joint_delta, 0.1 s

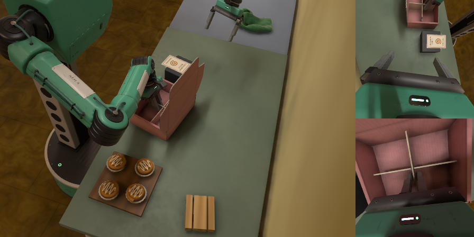R joints 74 14 -109 116 -133 85 115, 431 17 40, 34 -2 -94, -8 -100 0, 16. L joints 49 57 -33 99 101 -102 114, 545 336 253, -12 -49 -86, -97 23 0, 110. Torso joints 697. Base. Camera 861 -762 1113, -24 56 -79, 89 45 4

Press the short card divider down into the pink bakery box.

R502500503502504502500500 L500500500501500500500500 B500500500
